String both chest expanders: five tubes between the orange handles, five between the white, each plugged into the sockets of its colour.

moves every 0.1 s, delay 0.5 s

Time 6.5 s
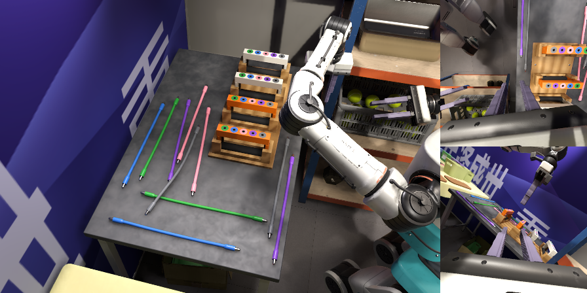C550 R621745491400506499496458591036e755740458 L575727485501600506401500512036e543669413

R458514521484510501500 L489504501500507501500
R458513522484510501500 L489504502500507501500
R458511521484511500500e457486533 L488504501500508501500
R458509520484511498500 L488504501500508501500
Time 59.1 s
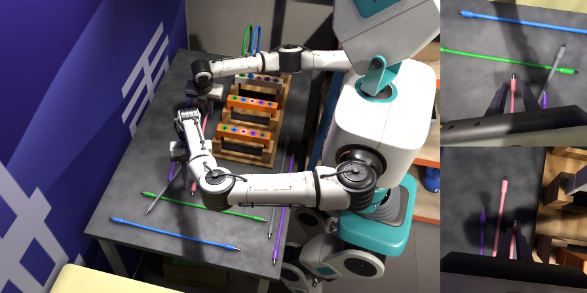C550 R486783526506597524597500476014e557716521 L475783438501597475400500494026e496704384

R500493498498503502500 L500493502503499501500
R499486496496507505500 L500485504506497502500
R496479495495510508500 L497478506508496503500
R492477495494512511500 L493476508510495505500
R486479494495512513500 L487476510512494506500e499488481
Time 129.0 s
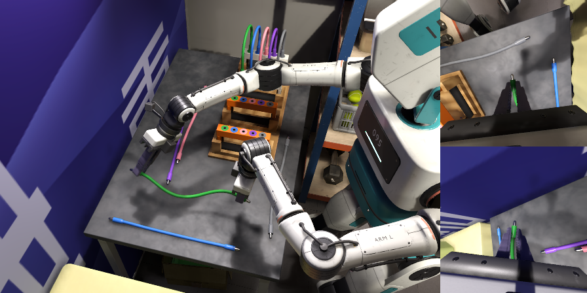C550 R431758438442577472550560562014e536708495 L511765419487598514462508408012e550702341

R490481515485508507500 L486492512505503508500
R491481516485509507500 L486491513505502508500
R491481516484509507500 L486491513505502508500
R491480516484509507500 L486491513506503509500e500499498
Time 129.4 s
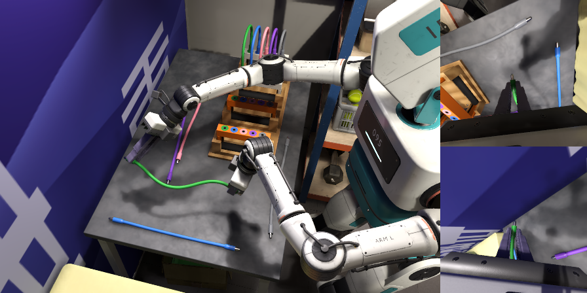C550 R427750444431562464550578539014e540712504 L505761424475594522457509410012e550702340

R492480517485508506500 L486491513506503509500
R493480517485508506500 L487491512505502508500
R494481516485508505500e507506507 L488492512504502507500
R495486514488506504500 L491493510504502506500
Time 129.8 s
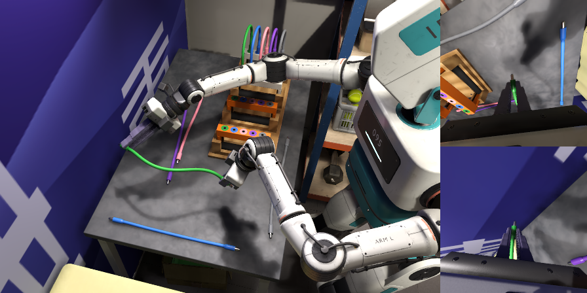C550 R422740452419544461544590510014e544715510 L498757431464588531452511413012e550703340

R496489509492504503500 L494495507503501505500
R498495504 L497498504
R499498501499501501500
hold
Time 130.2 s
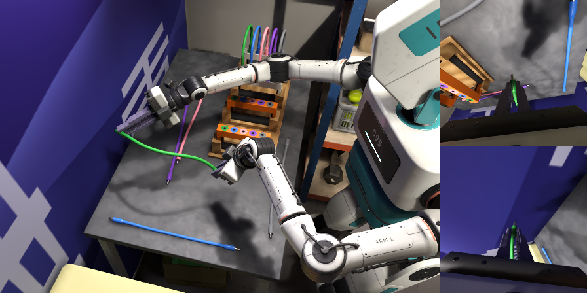C550 R419732459411528463536592484014e547719514 L492753436456581538447511416012e550703340

hold
hold
hold
hold
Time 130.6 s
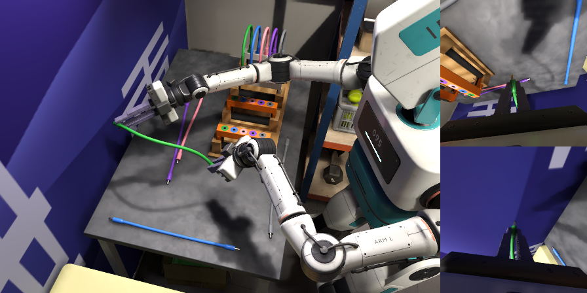C550 R418730461410524464533592479014e548720514 L491753437453579540447511416012e550704340

B496500500
B483500501
B468500502
L502497500 B456500502
B454500502
B461500502
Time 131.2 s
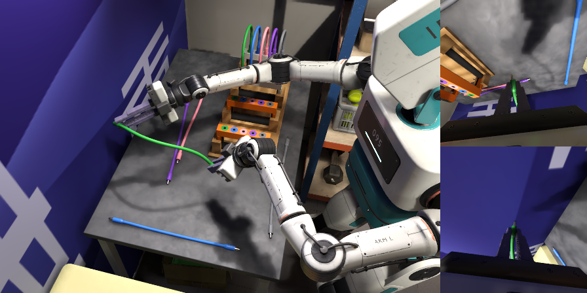C550 R419730461410524464533592479014e549720514 L492753437454579540447511416012e551704341

B476500502
hold
L498502500500501499500
hold
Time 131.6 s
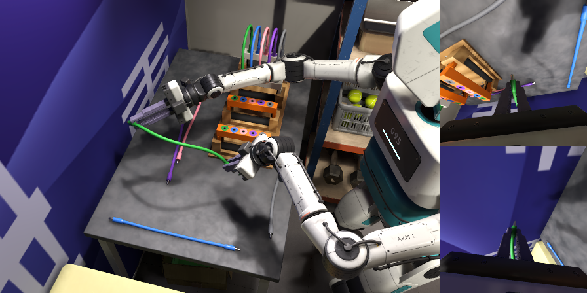C550 R435730462410524464533592479014e565720516 L508752439453579540447511416012e568704342

hold
hold
hold
hold
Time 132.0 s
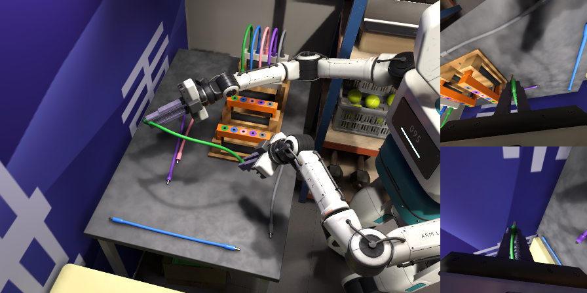C550 R441730462410524464533592479014e571720517 L514753439453579540447511416012e574704343

hold
hold
hold
hold
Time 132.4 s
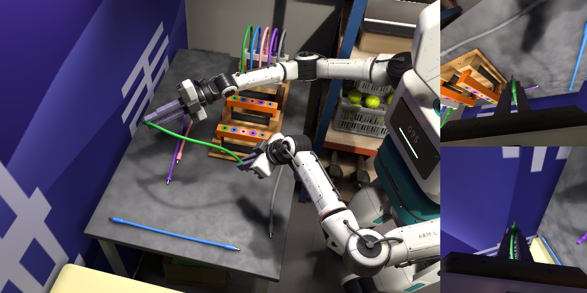C550 R441730462410524464533592479014e570720517 L514753439454579540447511416012e574704343

R503500505496502500500 L498498503501501502500
R507499511492504500500 L496496508502501504500
R512498518488507501500 L494494512504502506500
R516495523485509501500 L492492515505502508500
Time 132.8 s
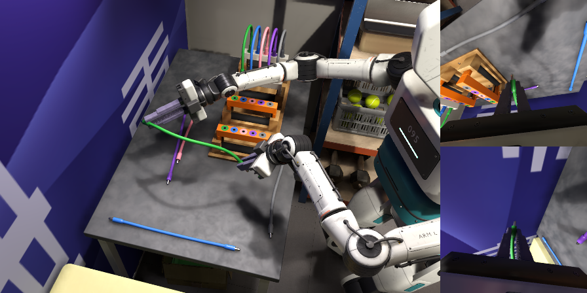C550 R441730462410524463533592479014e570720517 L514753439454579540447511416012e574704343

R518494525484510500500 L492491515505503508500
R519493525484510499500 L493491516505503508500
R520495523485511498500 L492492515505503508500
R521498522485512498500 L492493515505502508500
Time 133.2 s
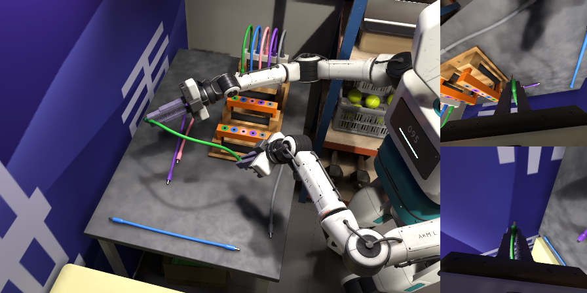C550 R444729467408520466531589467014e574726519 L512751442450575543445511417012e574705344

R522500521485512497500 L493494514505502508500
R523502520486512497500 L494494514504503508500
R525504519486512496500 L494494515504503507500
R527506519485512496500 L494495515504503507500
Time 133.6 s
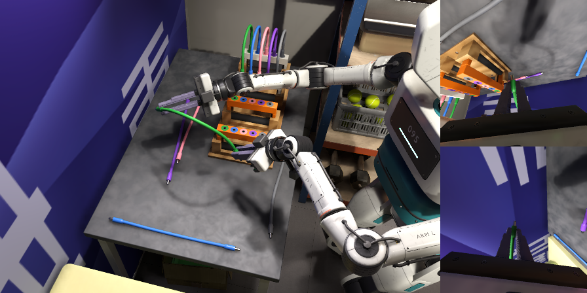C550 R452727477404515477526578443014e584737520 L509747449444566551440510421013e574707345

R529507520486512495500 L494495515505503507500
R530508520486511494500 L494495515505503507500e500506508
R531508519485511494500 L495495516504503507500
R533510519485511494500 L496496517504503507500
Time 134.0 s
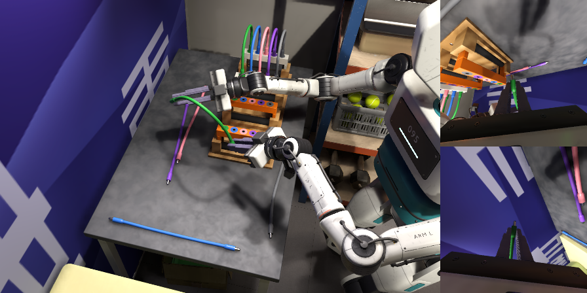C550 R463728486402516491517562423014e593748517 L506745455439555557436508424013e574711347

R535511520486510494500 L496496516504503507500
R536511520486509493500 L496495517504503507500
R537511520485509492500 L496496518504503506500
R537511520485509492500 L496496518504503506500
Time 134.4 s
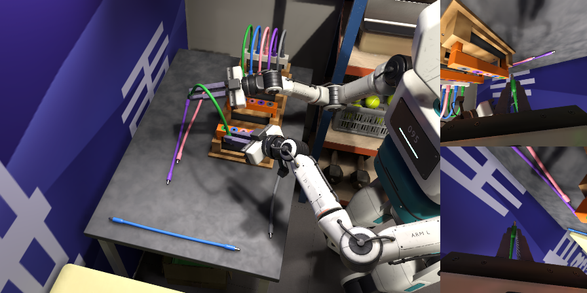C550 R478731497403524506504540408014e602755513 L503743463437544564431506428013e575714350

R537511519485509493500 L497497519504502507500
R536511518486508493500 L498497519503502506500
R530510513489506494500 L499499515503502505500
R521507508493504496500 L499499510502502503500
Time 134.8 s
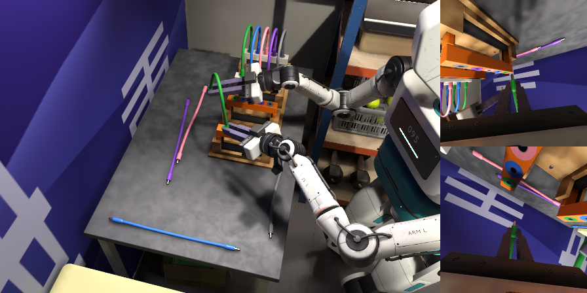C550 R495735507407535513493519402014e612760512 L502741471436534569427503431013e576718355

R511504503496503498500 L500500505501501502500
hold
hold
hold
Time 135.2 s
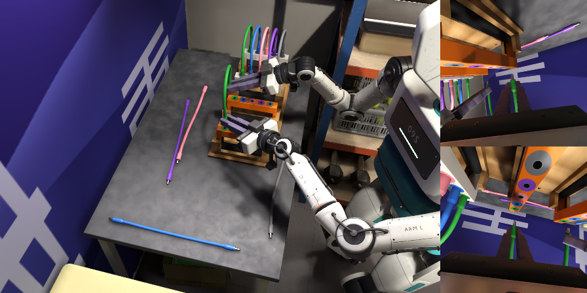C550 R508739514412545516484503401014e620762510 L501740478436526572425500434013e578723362

hold
hold
R499502499 L500502500
R499505499 L499504500
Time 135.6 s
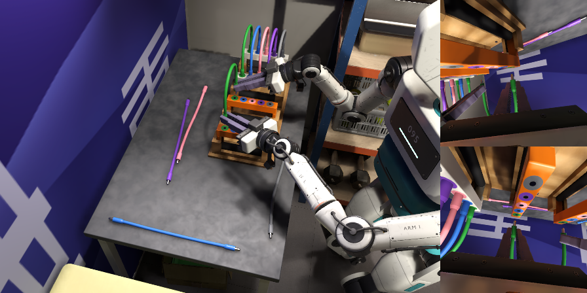C550 R511740515413547517481500402014e621763510 L501740479436524573425500434013e578724363

R500508499 L500508500
R500510499 L501510500
R500510499 L500509500
R500509499 L500508500
R500508500 L500508500
R500508500 L500509500
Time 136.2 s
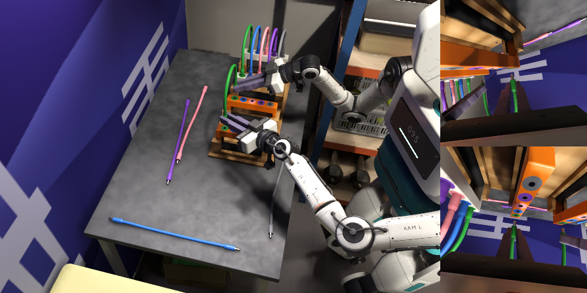C550 R510741514413547516481500402014e622763509 L501741479436524573425500434013e579725363

R500512500500500498500 L499512499499499499500
R500518501499500496500 L497517498498499497500
R499523501498500494500 L496520497497499496500
R499525501498500493500 L494523496
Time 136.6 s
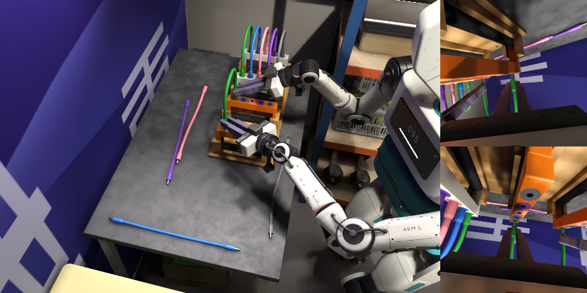C550 R510746514413547516481500402014e625764507 L501745479436524573425500434013e580728364

R499531501498500492500 L493528495496498496500
R499535501498500491500 L492532494495497495500
R499536502497500490500 L492530494
hold
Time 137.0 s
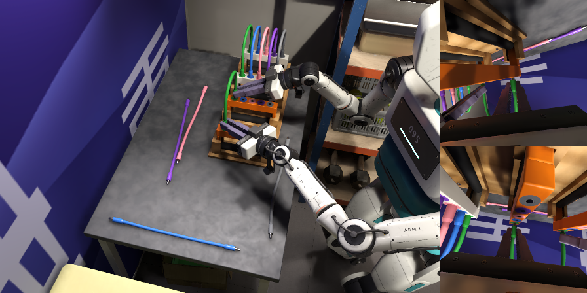C550 R510747514413546517481500402014e627764507 L501747479436524573425500434013e581728365

hold
R499523501498500492500 L494522495495498496500
R499515500499500494500 L496515497496499497500e497495497
R500507500500500496500 L498507499498499498500e497495497
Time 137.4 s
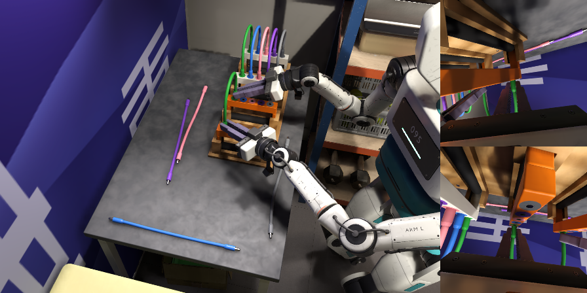C550 R510749514413546517481500402014e628764506 L501749479436523573425500434013e581730365

R500500499500500498515 L500501501499500499515
R500499499500500499500 L500500501
L500499501
hold
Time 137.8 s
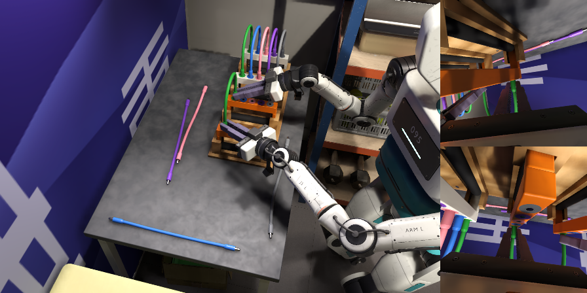C550 R510749514413546516481499402014e628765506 L501749479436523573425500434013e581730365

hold
hold
R502499500 L501500499
R511497501 L507498493
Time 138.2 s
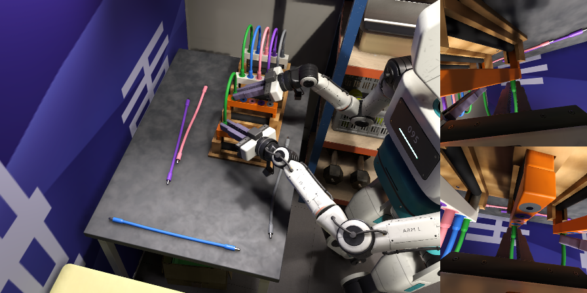C550 R510749514413547516481500402028e627765506 L501749479436524573425500434014e581729364

R519496500500501500500 L513496486
R521495496 L515495482
R516495491502499500500 L515496480499501499500
R505497479506496500500 L515500476498500496500
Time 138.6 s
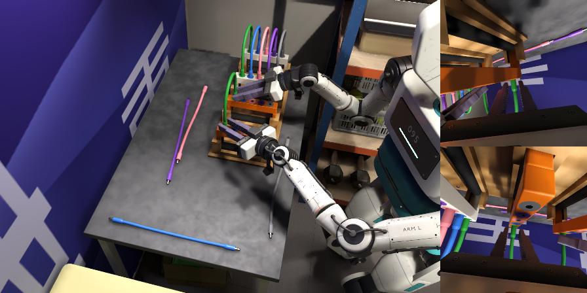C550 R511748514413547516481500402029e627764507 L501748479436524573425500434028e580728364

R495497465509494499508 L515503473497500494508
R489495455510491498500 L514507472496500493500
R487493449512489497500 L512511471496500493500
R489493447513489496500 L511512472495499492500
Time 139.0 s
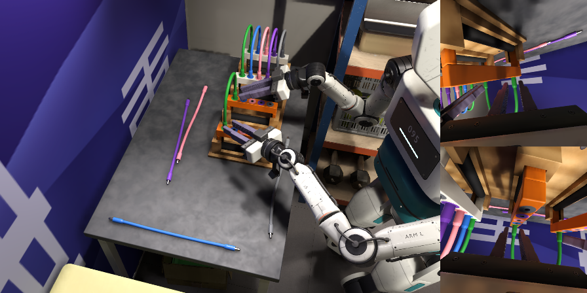C550 R518746513413547517481500402029e633765506 L506746473436525573425500434028e581730354

R492494447513488496500 L510512473495499492500e498482478
R492497450513487495500 L509512476495499492500e498481480
R489500454513487494500 L509513477494499491500e499483483
R484503459513488494500 L508511480494499491500e498483488
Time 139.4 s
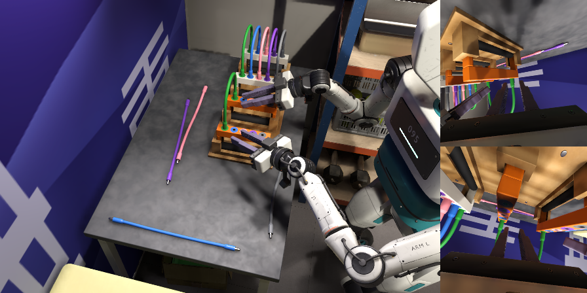C550 R516744497412546514492514401032e624765505 L513748461439534571425503434036e581726341

R479505464513488494500 L507510482494498491500
R474506470513488493500 L507510484494498491500
R470506475513489493500 L507508487494498492500
R468507479513489492500 L506507488494498492500
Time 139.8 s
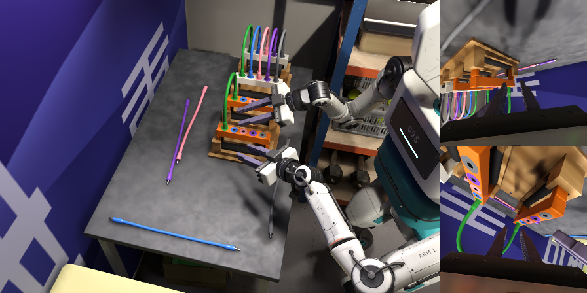C550 R511742475414550509510534407037e607763501 L517753450442546567427507432036e581720332

R468506482513489492500 L506507489494498491500
R468505484512489492500 L505507490494498491500
R469504486512489492500 L505506491494498492500
R470502489512489491500 L505505491494498492500
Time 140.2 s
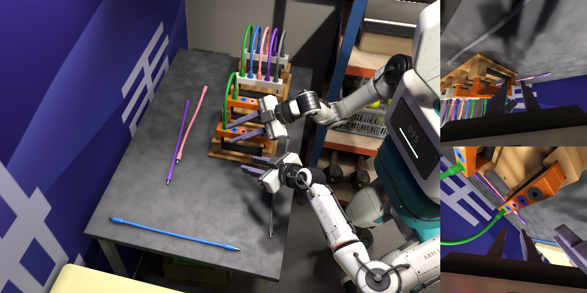C550 R499745459419558505532552421037e591757496 L521758441448560560430511429036e580713329

R471502490512489491500 L506505492494497491500
R472502491512489491500 L505505492494497492500
R474501492512489491500 L505505492494498492500
R476500492511489491500 L505504492494498492500
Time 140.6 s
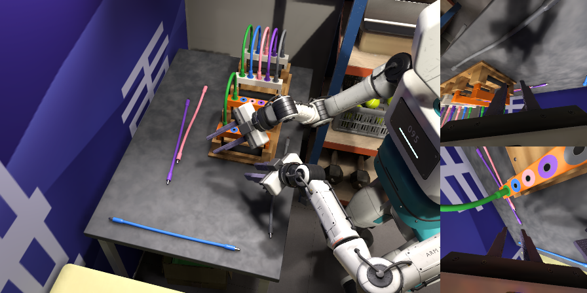C550 R487747452425566505548560436037e577747491 L523760437454570554434513426036e578708330

R478500494510489492500 L505503493495498493500
R483500496508491494500 L504503494496498494500
R490500498506494496500 L503502496497498496500
R495499498 L502501498498499498500
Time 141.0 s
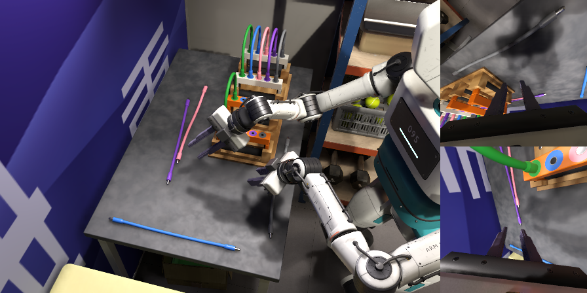C550 R475747449434575508566562457037e566734485 L525763433461580545438514422036e577705332

hold
R500501500500500500500
hold
hold
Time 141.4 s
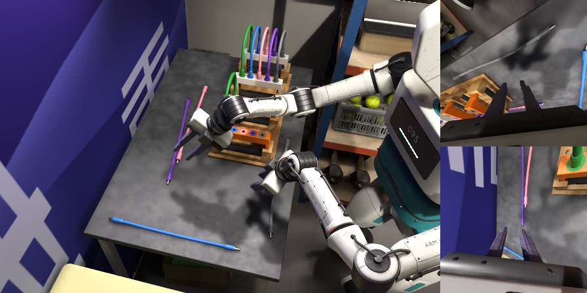C550 R466747446442581510578559476037e560724479 L527764430468587538442514420036e576703335

R500500500
hold
L500501500
hold
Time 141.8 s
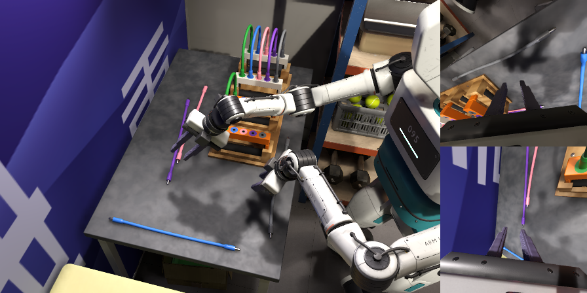C550 R466747446443581511578558479037e560724479 L527764430469587537443514419036e576703335

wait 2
B504500502
B515500509
B530500519
B544501527
R498502498 L498501499 B553502532
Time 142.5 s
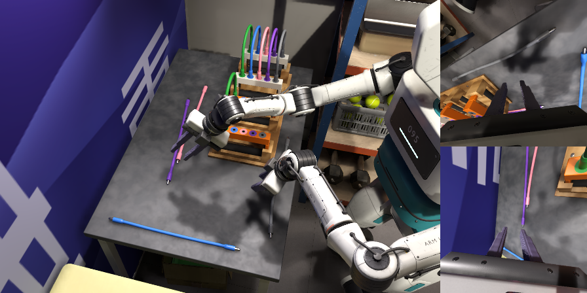C550 R466747446443581511578558478037e560724479 L527764430469587537443514419036e576703335

B557502535
B556502535
B550501531
B539501525
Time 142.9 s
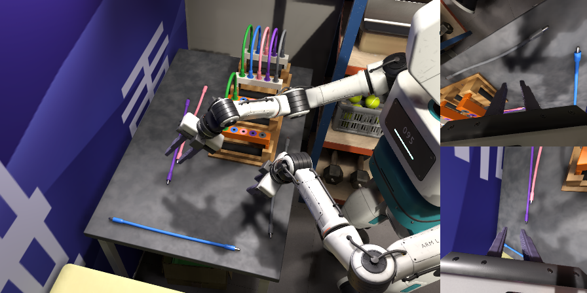C550 R456747438442581508579558481037e546724472 L518764424467587536446514417036e569703329

B525501516
R502498502 B510500507
hold
hold
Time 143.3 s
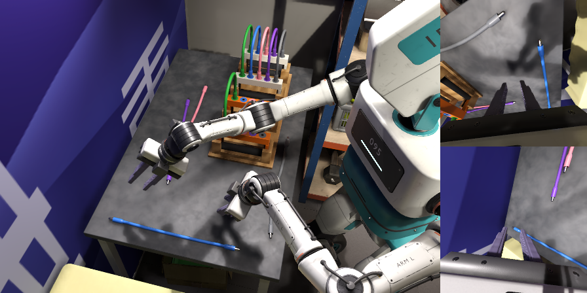C550 R429747409442581502581558491037e517723456 L492765403463587532456514411036e555703316

hold
hold
hold
hold
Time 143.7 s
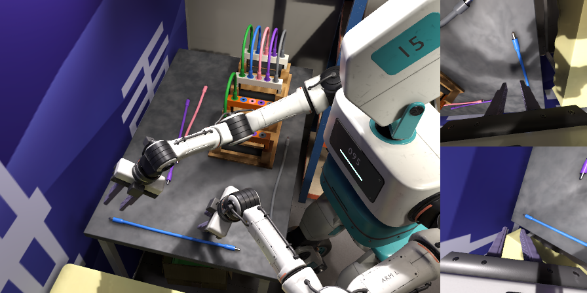C550 R422747401442581500581558493037e509724451 L486765396463587531459514410036e551703312

R498503500503497499500 L502501498499499498500
R495506500506493497500 L504502497498498495500
R493508499509490496500 L506503496496498492500
R492510500511488495500 L508503494495498491500
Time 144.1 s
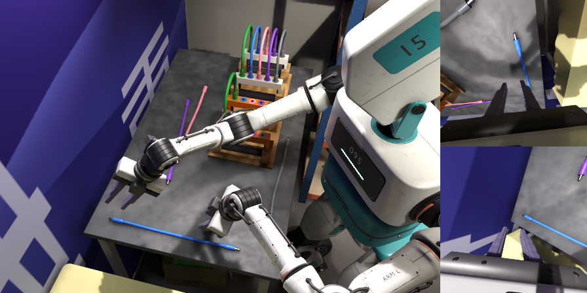C550 R423747402442581500581558493037e510724451 L486764397462587531459514410036e552703312

R493511501512487495500 L509503494495497490500
R494511502512486496500 L509503493495497490500
R494511502512486496500 L509503494495497490500
R495511502512486496500 L509503493495497490500
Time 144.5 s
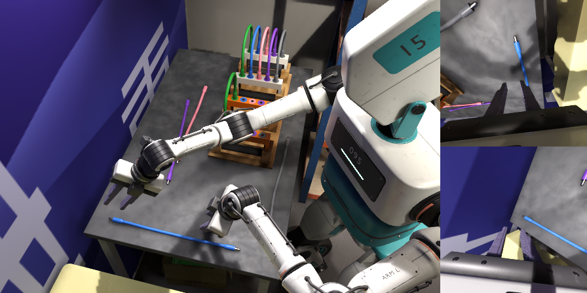C550 R421750402446584502584554508037e509721449 L488765395469592526462513408036e550702314

R497510502511486496500 L509502493494497490500
R498511503511486496500 L509502493494497490500
R498511504511485496500 L510502494495497490500
R498510504511485496500 L510502493495497490500
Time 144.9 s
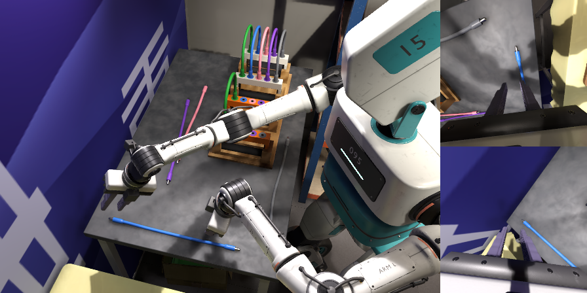C550 R418754403450586507583545532037e508715445 L492767393481596519467512406036e548700319

R500510503511485496500 L510502494495497490500
R500510504511485497500 L510502494495497490500
R500510505511485497500 L509502493495497491500
R501510504511485497500 L509501494495497491500
